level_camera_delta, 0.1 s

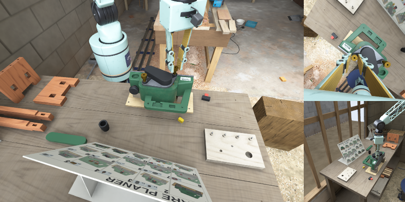R 85 374 502, 0 100 0, -93 0 -37, 28. Camera 582, -3 77 64, 100 4 0

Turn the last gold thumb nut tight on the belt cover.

R500500500500498500472
